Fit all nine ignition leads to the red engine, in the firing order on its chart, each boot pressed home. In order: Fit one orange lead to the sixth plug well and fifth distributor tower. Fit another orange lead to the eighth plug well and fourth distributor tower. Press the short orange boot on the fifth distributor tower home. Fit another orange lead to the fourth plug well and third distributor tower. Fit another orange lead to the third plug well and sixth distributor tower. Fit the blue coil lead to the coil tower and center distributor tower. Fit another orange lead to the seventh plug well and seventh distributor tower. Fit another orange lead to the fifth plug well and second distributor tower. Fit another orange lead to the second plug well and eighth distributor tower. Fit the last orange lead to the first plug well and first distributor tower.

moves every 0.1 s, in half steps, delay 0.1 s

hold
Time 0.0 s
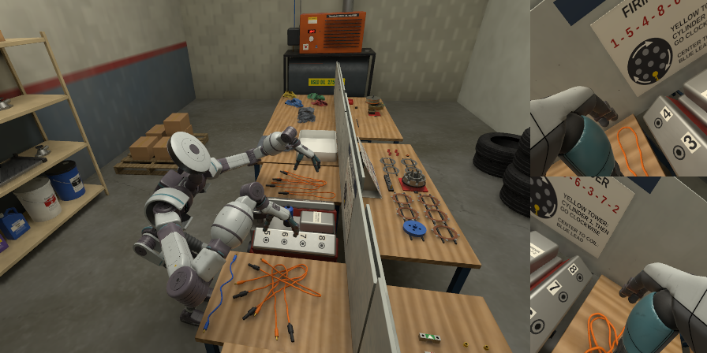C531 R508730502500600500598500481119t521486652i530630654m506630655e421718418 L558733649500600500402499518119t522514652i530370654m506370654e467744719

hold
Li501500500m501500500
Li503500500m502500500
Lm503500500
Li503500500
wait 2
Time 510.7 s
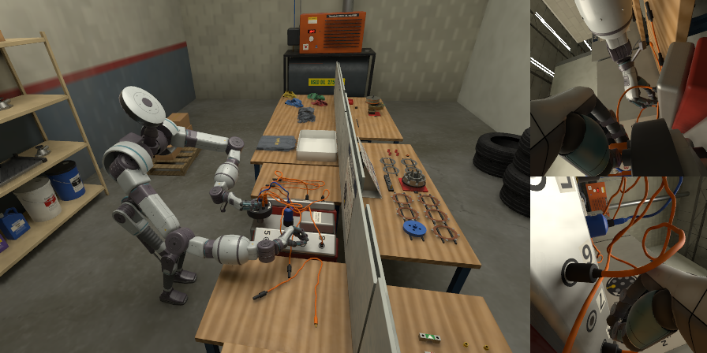C531 R540769524583554514519449584000t522550653i534564655m509564654e383752514 L478751581597517516479531593003t512450651i533429656m509425657e438715705

hold
R497486484 L502502500t511466484i496523491m498523488
R493472468t500497500i500504500m500505500 L500504500t504488496i499508498m500508497
R489462458t500487501i501514501m501515501 L486498498t501500500i501500500m501500500
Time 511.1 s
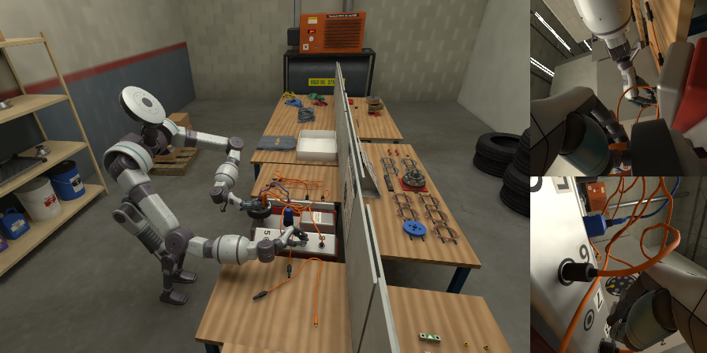C531 R539767522583553513519449584000t522550653i534564655m509564654e383752513 L478751581597517516479531593003t512450651i532429656m507426657e438715705

R487464460t500481500i500515500m501518500 L470490495t501501500i501500500m501499500
R483456459t500483500i500518500m499517500 L458486493i500500499m500499499e502502488
R475444459m499510500e485488469 L450482492t500500499i499500499m500501499e505500484
R463430457e473490461 L446478492t501503500i499496499m501499499e503504482
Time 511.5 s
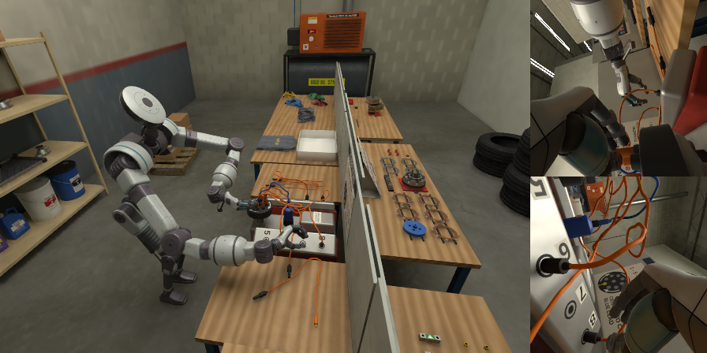C531 R536756512583554513519449584032t522531653i534584655m509584654e380748506 L471748580597517516479530593006t512452651i533428656m508424657e439716703

R454422454e466488453 L440476490t505508502i500494500m501497499e503508478
R450416452 L440476490t506510502i501493499m500496498e503510474
R449416456 L446478490t506508502e503508474
R447416466 L466490495t504504501m500499499
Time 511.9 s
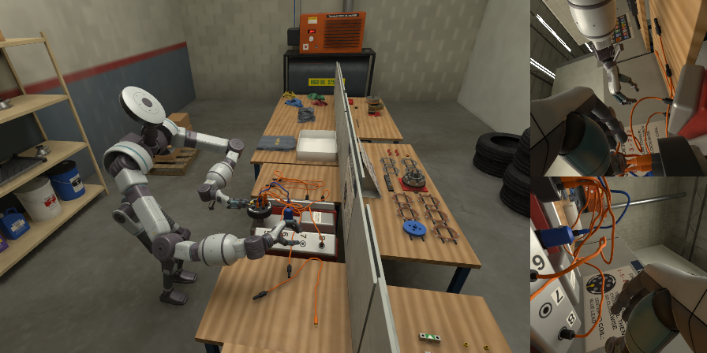C531 R525739503583554513520449584035t522530653i534586655m509586654e372745495 L459743578597517516479530593020t518461653i533421655m509420655e439717699

R445412476 L488496498
R442412492 Lt502501500i500501500
R440412506 Li500501500
R437414516
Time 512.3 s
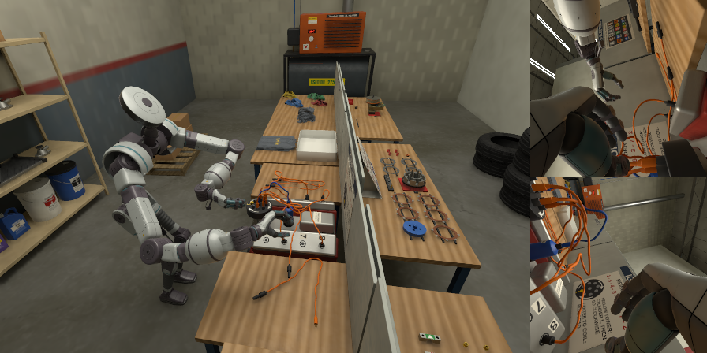C531 R513720501583554513520449584036t522530653i534586655m509586654e362740485 L457742578597517516479530593022t521463653i534421654m509420655e439718698

R439418522e461484469
R449430522
R461448519
R478472511
